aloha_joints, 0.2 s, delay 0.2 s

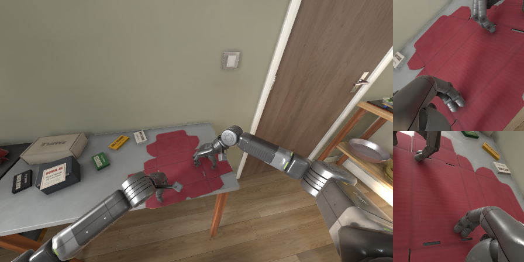R joints 55 43 -61 88 78 -60 -23, 509 -171 819, -5 -3 -100, 52 85 -6, 60, tips 15 10 124, 24 84 125, 6 85 125, -10 40 66, -21 39 60. L joints 40 25 -59 115 20 -88 54, 417 37 819, -7 -2 -100, -98 21 6, 39, tips 15 -20 124, 24 -74 125, 7 -74 125, -10 -40 66, -21 -39 60. Torso joints 288. Base. Head -14 37. Camera 97 -22 1390, 75 -19 -63, -24 -97 1
[0.697, 0.434, -1.031, 2.012, 0.357, -1.543, 0.942, 0.41, 0.015, -0.020, 0.124, 0.024, -0.074, 0.125, 0.007, -0.074, 0.125, -0.010, -0.040, 0.066, -0.021, -0.039, 0.060, 0.966, 0.751, -1.061, 1.542, 1.362, -1.046, -0.406, 0.62, 0.015, 0.010, 0.124, 0.024, 0.084, 0.125, 0.006, 0.085, 0.125, -0.010, 0.040, 0.066, -0.021, 0.039, 0.060, 0.288, 0.000, 0.000, 0.000, -0.239, 0.644]

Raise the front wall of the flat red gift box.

[0.691, 0.493, -1.023, 2.032, 0.421, -1.479, 0.860, 0.42, 0.015, -0.019, 0.125, 0.023, -0.074, 0.125, 0.006, -0.076, 0.126, -0.010, -0.040, 0.066, -0.021, -0.039, 0.060, 0.918, 0.816, -1.065, 1.679, 1.269, -1.018, -0.221, 0.63, 0.015, 0.009, 0.124, 0.024, 0.084, 0.125, 0.007, 0.085, 0.127, -0.010, 0.041, 0.066, -0.021, 0.039, 0.060, 0.288, 0.000, 0.000, 0.000, -0.239, 0.644]
